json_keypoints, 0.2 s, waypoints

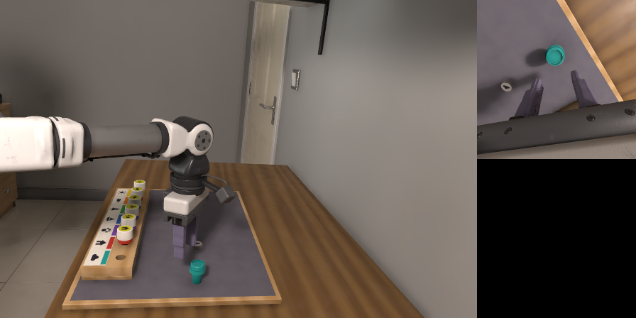R 672 -237 85, 1 1 -100, -64 -76 -1, 45. Base. Camera 478 -851 459, 41 87 -28, 91 -41 9
{"arm": {"points": [671.6, -237.8, 204.9, 693.2, -212.4, 85.2, 651.5, -262.0, 84.6]}, "base": [0.0, 0.0, 0.000]}

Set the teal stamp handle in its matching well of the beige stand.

{"arm": {"points": [688.2, -255.9, 202.5, 710.3, -231.4, 82.7, 668.6, -280.9, 82.4]}, "base": [-0.1, 0.0, 0.000]}
